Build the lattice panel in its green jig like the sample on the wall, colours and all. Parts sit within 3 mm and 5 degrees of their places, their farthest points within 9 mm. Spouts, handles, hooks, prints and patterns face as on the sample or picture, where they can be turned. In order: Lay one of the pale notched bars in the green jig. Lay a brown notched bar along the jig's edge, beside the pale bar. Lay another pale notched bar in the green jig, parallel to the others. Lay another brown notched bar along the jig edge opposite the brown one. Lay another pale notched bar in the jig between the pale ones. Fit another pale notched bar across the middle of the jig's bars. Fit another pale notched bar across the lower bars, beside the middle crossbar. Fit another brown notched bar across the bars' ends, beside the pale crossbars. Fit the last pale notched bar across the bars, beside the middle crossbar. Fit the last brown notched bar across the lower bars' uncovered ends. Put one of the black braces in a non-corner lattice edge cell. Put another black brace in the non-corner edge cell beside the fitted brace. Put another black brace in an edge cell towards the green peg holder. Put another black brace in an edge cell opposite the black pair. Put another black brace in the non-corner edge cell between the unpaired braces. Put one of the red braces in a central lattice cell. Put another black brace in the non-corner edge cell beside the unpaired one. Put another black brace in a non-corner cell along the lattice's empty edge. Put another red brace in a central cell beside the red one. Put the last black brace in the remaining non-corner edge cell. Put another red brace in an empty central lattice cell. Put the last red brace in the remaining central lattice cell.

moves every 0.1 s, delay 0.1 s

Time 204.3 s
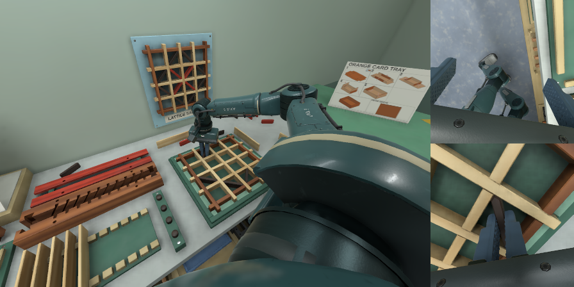C538 R487619383500600499402500521009e552545351 L383591200500600500489500599110e407542129 E450538

hold
hold
R500504500500500500512
R500501500
R500498501
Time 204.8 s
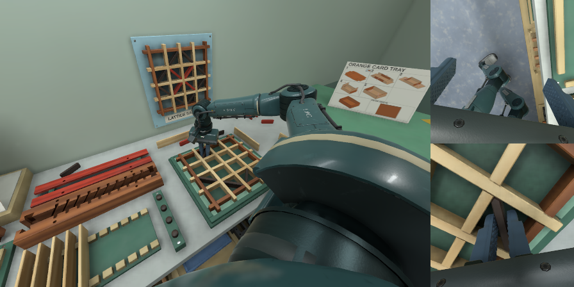C538 R487620382500600499402500521019e552545351 L383591200500600500489500599110e407542129 E450538

R500495500
R500494500
R500490500
R500480500
R500470500
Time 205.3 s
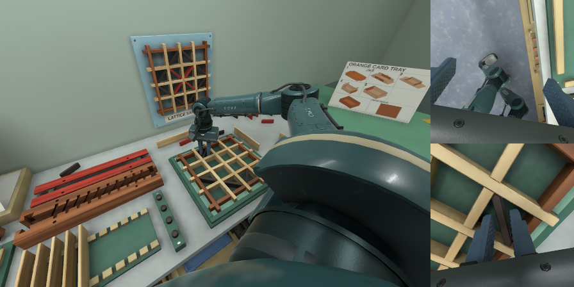C538 R487615382500600499402500521021e553544350 L383591200500600500489500599110e407542129 E450538

R500466499
R502468496
R506477487
R509486479
R509494478
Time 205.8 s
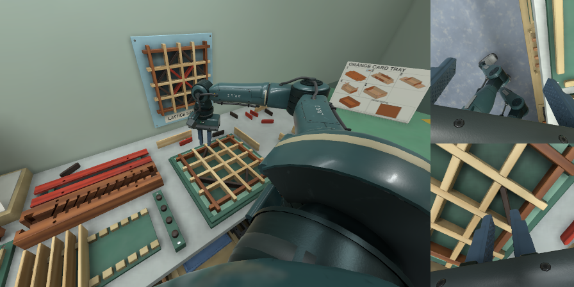C538 R489602379500600500402500521021e557542349 L383591200500600500489500599110e407542129 E450538

R506497483
R503500491
hold
hold
hold
B500500503
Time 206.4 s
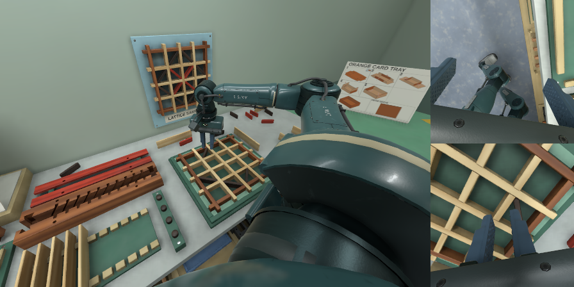C538 R491601373500600500402500521021e562541348 L383591200500600500489500599110e407542129 E450538

B501502511
R500500500 B503504523
B505506535
B506508546
B507510556
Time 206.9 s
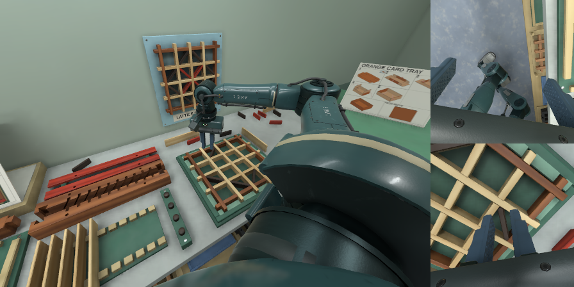C538 R491601373500600499402500521021e561541348 L383591200500600500489500599110e407542129 E450538

B508511565
B509512572
B509514578
B510515581
B510515582
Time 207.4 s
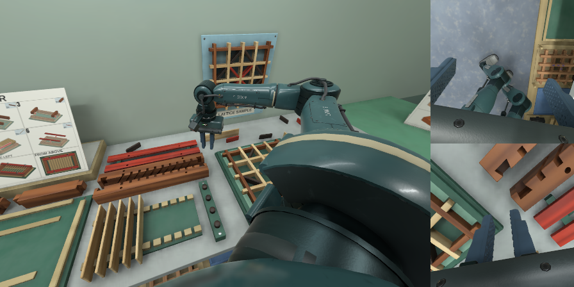C538 R491601373500600499402500521021e557541349 L383591200500600500489500599110e409542126 E450538

B510514581
B509513579
B509513574
B508512567
B507510560
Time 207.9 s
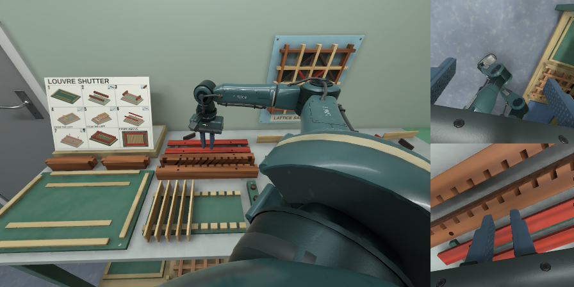C538 R491601373500600499402500521021e561541348 L383591200500600500489500599110e407542129 E450538

B506508551
B505507540
B504505528
B502503516
hold
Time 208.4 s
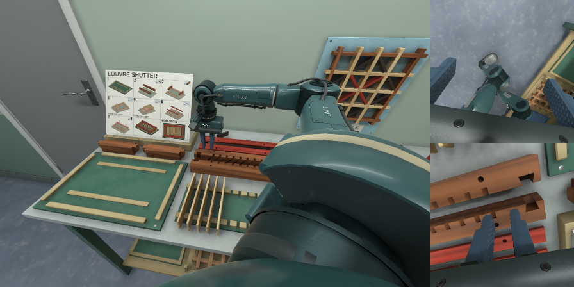C538 R491601373500600499402500521021e561542348 L383591200500600500489500599110e408542129 E450538

hold
hold
hold
hold
R503501506500503500505
